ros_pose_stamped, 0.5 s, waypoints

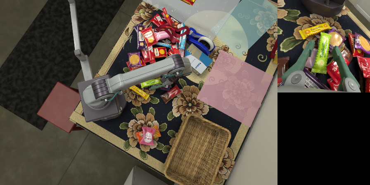R 291 33 43, -78 6 -62, 4 100 4, 54. Camera 159 -140 1007, 4 14 -99, 96 -27 0
pose: {position: {x: 0.2912, y: 0.0335, z: 0.0431}, orientation: {x: -0.010, y: -0.900, z: -0.027, w: 0.434}}
gripper: {position: 0.0540}

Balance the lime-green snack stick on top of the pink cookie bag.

pose: {position: {x: 0.2913, y: 0.0334, z: 0.0301}, orientation: {x: -0.010, y: -0.901, z: -0.027, w: 0.434}}
